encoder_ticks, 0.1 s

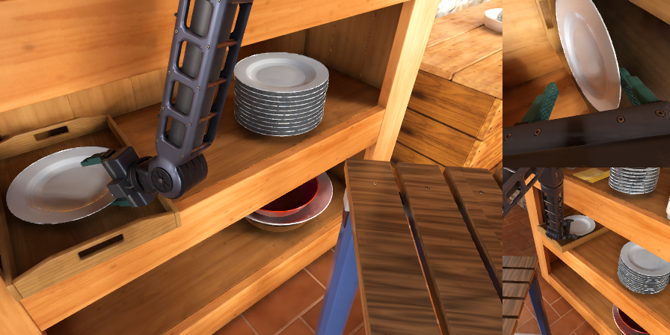R joints -63 65 12 103 1 -51 -103, 390 745 71, 27 86 -44, -13 -42 -90, 91. Camera -137 373 567, 77 9 -63, 12 -99 1
1330,2789,2190,3218,2065,1468,879,91

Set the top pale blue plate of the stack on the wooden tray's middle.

1332,2773,2190,3250,2065,1453,881,91
